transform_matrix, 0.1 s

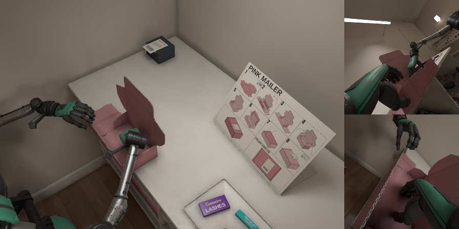R 568 -43 818, 12 0 -99, 11 99 1, 51, tips 15 13 125, 21 78 125, 4 80 125, -13 80 122, -27 82 110. L 480 150 871, 48 -62 -62, -38 48 -79, 51, tips 15 -14 124, 21 -80 125, 4 -80 125, -12 -81 121, -27 -83 109. Base. Camera 288 -713 1820, 39 54 -75, 79 -61 -2
right matrix: -0.987 0.110 0.116 0.568 0.110 0.994 -0.004 -0.043 -0.115 0.008 -0.993 0.818; gripper: 0.051; thumb: 0.015 0.013 0.125; index: 0.021 0.078 0.125; middle: 0.004 0.080 0.125; ring: -0.013 0.080 0.122; little: -0.027 0.082 0.110
left matrix: -0.789 -0.381 0.482 0.480 -0.615 0.483 -0.623 0.150 0.005 -0.788 -0.616 0.871; gripper: 0.051; thumb: 0.015 -0.014 0.124; index: 0.021 -0.080 0.125; middle: 0.004 -0.080 0.125; ring: -0.012 -0.081 0.121; little: -0.027 -0.083 0.109
base: 0.000 0.000 0.000

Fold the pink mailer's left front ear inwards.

right matrix: -0.989 0.107 0.105 0.568 0.106 0.994 -0.011 -0.045 -0.106 0.000 -0.994 0.801; gripper: 0.052; thumb: 0.015 0.015 0.125; index: 0.022 0.082 0.126; ring: -0.013 0.081 0.122; little: -0.027 0.083 0.110
left matrix: -0.789 -0.383 0.480 0.485 -0.614 0.484 -0.623 0.150 0.007 -0.787 -0.617 0.869; gripper: 0.052; index: 0.021 -0.081 0.126; middle: 0.004 -0.081 0.125; little: -0.027 -0.084 0.109
